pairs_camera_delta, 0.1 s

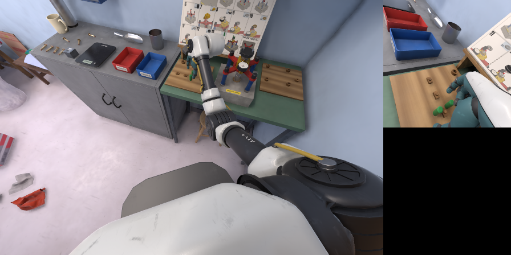R -4 -301 720, -18 51 84, -36 -83 43, 43, tips 15 7 124, 15 86 126, 6 43 74, -10 41 66, -21 39 60. Base. Camera 1384, 2 -46 -89

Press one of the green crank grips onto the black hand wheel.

position x=+1 y=+8 z=+14 rotation rx=-0.1 ry=-0.3 rz=-0.4 grip=-17 thumb thumb_x=+0 thumb_y=+12 thumb_z=+0 index index_x=+0 index_y=-11 index_z=+0 middle middle_x=+0 middle_y=+1 middle_z=-1 ring ring_x=+0 ring_y=+0 ring_z=+0 little little_x=+1 little_y=+0 little_z=-1 | base forward=+0 left=+0 turn_left=+0.0
